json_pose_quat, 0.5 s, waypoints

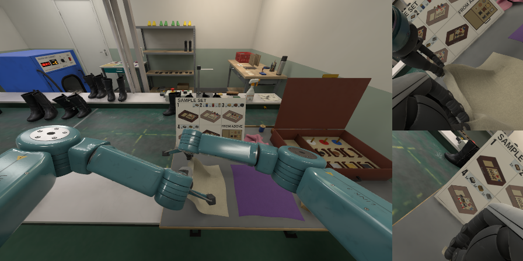R 536 32 114, 0 0 -100, 100 0 0, 0, tips 12 52 119, 21 46 122, 4 59 127. L 388 33 111, 0 0 -100, -100 0 0, 0, tips 16 -41 122, 21 -54 124, 4 -54 123. Base. Head 0 37. Camera 132 0 580, 80 0 -60, 0 -100 0
{"right": {"position": [0.536, 0.032, 0.114], "rotation": [0.000, -0.706, -0.708, 0.001], "gripper": 0.000, "thumb": [0.012, 0.052, 0.119], "index": [0.021, 0.046, 0.122], "middle": [0.004, 0.059, 0.127]}, "left": {"position": [0.388, 0.033, 0.111], "rotation": [0.002, 0.707, -0.707, -0.001], "gripper": 0.000, "thumb": [0.016, -0.041, 0.122], "index": [0.021, -0.054, 0.124], "middle": [0.004, -0.054, 0.123]}, "base": [0.000, 0.000, 0.000], "head": [0.001, 0.649]}

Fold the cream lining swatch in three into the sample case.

{"right": {"position": [0.535, -0.015, 0.139], "rotation": [0.001, -0.706, -0.708, 0.002], "thumb": [0.017, 0.057, 0.117], "index": [0.020, 0.043, 0.121], "middle": [0.005, 0.049, 0.122]}, "left": {"position": [0.387, -0.014, 0.136], "rotation": [0.002, 0.707, -0.708, -0.001], "thumb": [0.017, -0.053, 0.117], "index": [0.021, -0.045, 0.120], "middle": [0.004, -0.053, 0.122]}, "head": [0.003, 0.648]}
